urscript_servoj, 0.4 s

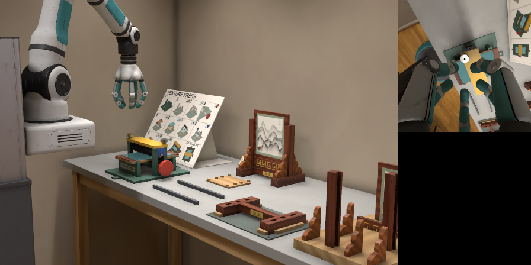R joints -32 12 113 0 55 103, 454 252 247, 0 0 -100, 33 -94 0, 44, tips 0 -30 146, 28 -9 146, 18 24 146, -18 24 146, -29 -10 146. Torso joints 693. Base. Camera -465 -1582 494, 55 82 -17, 83 -56 0
servoj([-0.5669, 0.2074, 1.9669, 0.0006, 0.9656, 1.7978])
rq_move(185)
set_thumb([0.000, -0.030, 0.146])
set_index([0.028, -0.009, 0.146])
set_middle([0.018, 0.024, 0.146])
set_ring([-0.018, 0.024, 0.146])
set_little([-0.029, -0.010, 0.146])
set_torso([0.693])
set_base([0.000, 0.000, 0.0000])

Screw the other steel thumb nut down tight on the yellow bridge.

halt
